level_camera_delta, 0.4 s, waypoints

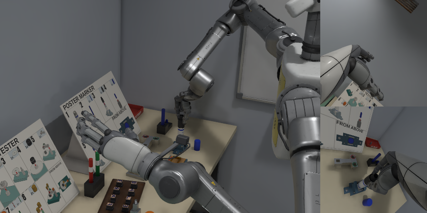R 125 933 1979, 0 100 1, -47 0 88, 11, tips 15 31 134, 17 70 135, 7 48 68, -11 47 60. L -102 557 1141, -37 -3 93, 85 38 36, 104, tips 9 10 133, 25 -112 135, 7 -113 135, -11 -113 131. Base. Camera 1069, 2 41 91, 100 -4 0

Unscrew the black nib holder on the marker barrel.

R500499500499554501502t500499499i499502500m500500500r500500500 L500500500500500500500 B500500500
